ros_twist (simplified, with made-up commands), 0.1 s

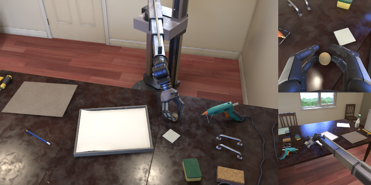R 796 698 40, 25 61 -75, 93 -38 0, 28, tips 18 -22 146, 18 22 146, -18 24 147, -18 -24 147. Camera 1645 1136 1025, -59 -47 -66, -62 78 -1

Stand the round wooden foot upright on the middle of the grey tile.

twist: {linear: {x: 0.023, y: 0.003, z: 0.070}, angular: {x: 0.36, y: -0.13, z: 0.00}}
gripper: {position: 0.028}
thumb: {thumb_x: 0.000, thumb_y: 0.000, thumb_z: 0.000}
index: {index_x: 0.000, index_y: 0.000, index_z: 0.000}
middle: {middle_x: 0.000, middle_y: 0.000, middle_z: 0.000}
ring: {ring_x: 0.000, ring_y: 0.000, ring_z: 0.000}
